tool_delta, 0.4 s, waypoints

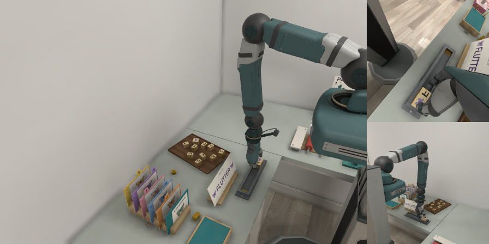R 296 802 884, 40 80 45, -46 60 -65, 25, tips 15 19 125, 15 75 125, 7 43 74. Camera 847, -3 54 84, 100 6 0

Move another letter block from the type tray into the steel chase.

R480462442497492532499t500500500i500500500m500500499
